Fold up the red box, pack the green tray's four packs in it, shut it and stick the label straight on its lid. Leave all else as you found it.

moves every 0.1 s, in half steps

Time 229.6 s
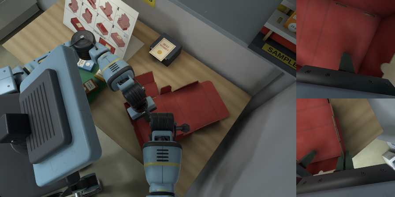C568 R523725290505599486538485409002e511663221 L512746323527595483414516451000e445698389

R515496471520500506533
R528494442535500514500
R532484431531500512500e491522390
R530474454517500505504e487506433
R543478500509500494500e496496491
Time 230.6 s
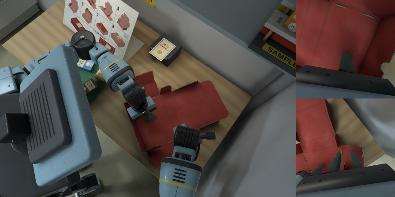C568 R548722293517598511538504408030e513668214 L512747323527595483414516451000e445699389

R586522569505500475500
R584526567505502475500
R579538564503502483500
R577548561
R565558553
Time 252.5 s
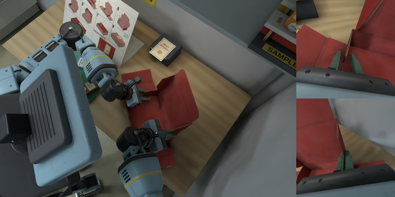C568 R535718301579556525530500405003e514672214 L512745352568571519527500404030e429703404

R467510496511498471500e503502514
R480508500507496484500
R491506504
hold
hold
R487506505502498489500 L503512504500502500486
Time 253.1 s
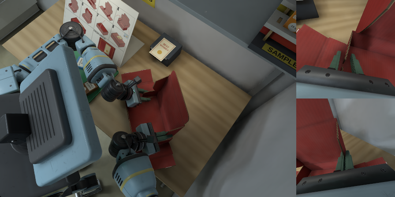C568 R532719300585546527530500405002e514672216 L512745352568571519527500404030e429703403

R476506501505498475500 L503512504500506500500
R469508500507498470500 L503512504500508498500e491498506
R473508499507498474500 L500512502500508498500
R482508501505498485500 L501512504
R493504503501498494500
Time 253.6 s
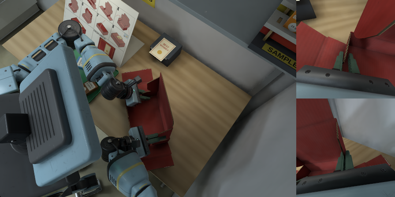C568 R526720298593524529530498405002e515675224 L512745352568571516522500402016e428702404

hold
L501512504500500498484
hold
hold
hold
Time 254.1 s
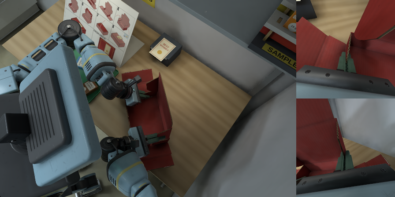C568 R526720299593523529530498405002e515676225 L512745352568571515522500402003e428702405

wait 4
R501502504
L502516502
L502518502
hold
hold
R516500507495498527500e496484466
R530496508490498555500e490476439
R537496511486498568500e490478437
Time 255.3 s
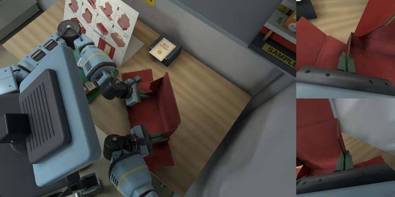C568 R529719299586543528531500405002e515673218 L512745352569571516522500403003e427702405

R539502511487500570500e492486457
R539506511487500572500
R532510510490498563500
R511506506499500518500
R488500500507500470500
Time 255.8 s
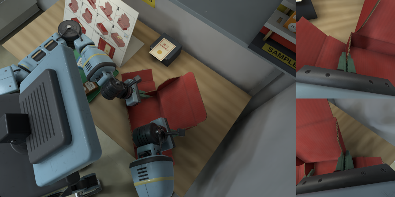C568 R536720301554581522530506405002e514671212 L512745352569571516523500403003e428702405

R475498499511500449500e498492502
R475500499511500451522e499494516
R484500499507500470500
hold
hold
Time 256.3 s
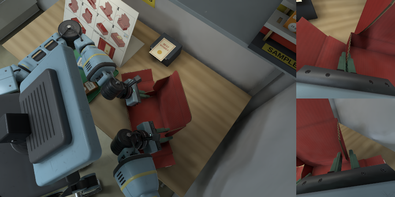C568 R531719300577557527531502405023e514670214 L512745352569571517523500403003e428702405

hold
hold
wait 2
R460486491496506511510
R423472480492514522500
R428476465494512523500e489470496
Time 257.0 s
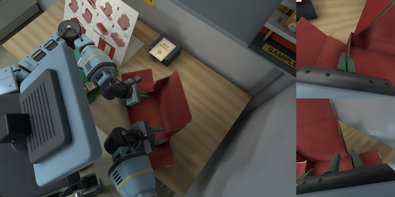C568 R523716298574564522526502404034e513667216 L512745352569571516523500403003e428702405

R461494444501508524500e489490453
R497512421507504527500e490522396
R523526408513500528500e483554357
R534534402515498526500e466566344
R535536404515496526500e446566347
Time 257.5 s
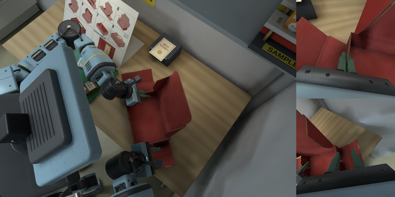C568 R522719277557578525522515404034e508675187 L512745352569571516523500403003e428702405

R532540410517496525500
R528548423519498523500
R520570447526498517500
R511582473531498510500
R504556489521500504500
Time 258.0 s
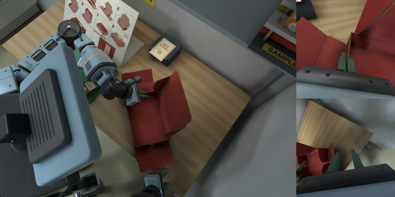C568 R528735260541579544520540410034e490693159 L512745352569571516523500403003e428702405

hold
hold
hold
R502502502
hold
R504502501
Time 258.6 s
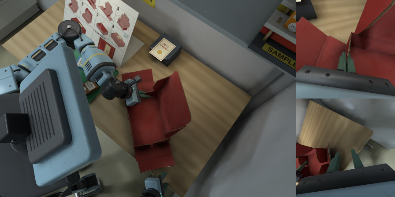C568 R528737259541578547520543412034e488694158 L512745352569571516523500403003e428702405

R504502501
hold
R502502502
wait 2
R492494544515502503516
R482486587530502507518
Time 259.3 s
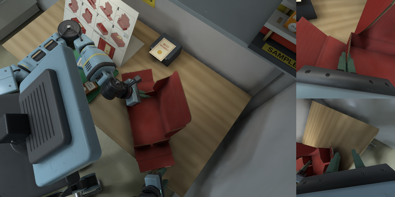C568 R527737263541576550518547414038e490694160 L512745352569571516522500403003e428702405

R483482591536500507500e535494534
R486484576536500507500e523498524
R487490572532500508500e523506526
R488490565528500507500e526508530
R490492563519500503500e532504541
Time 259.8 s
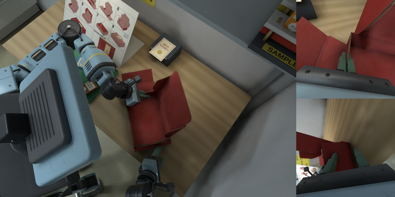C568 R522732285537559572513573433052e498694168 L512745352569571516523500403003e428702405

R489496561508498500500e538500548
R490498555e536496550
R493502548496500499496
R494506542483500497500
R495506536475498497500 L502518498502502500500
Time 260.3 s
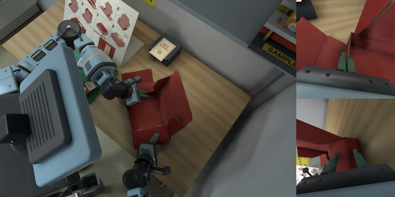C568 R520732298537563568514569429047e508692182 L512745352569571516523500403003e427702405

R496506523481498497500
hold
hold
R500504508500498500500
hold
hold
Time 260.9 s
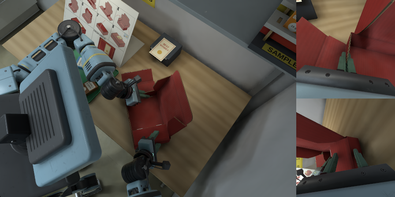C568 R520732299539566564515564425049e510690187 L512745352569571516523500403003e427702405

R500514510475498495493
R500526510447498490483e527452587
R501536506437498490500e524444603
R499538506439498489487e518456606
R500546500448498492500e511474591
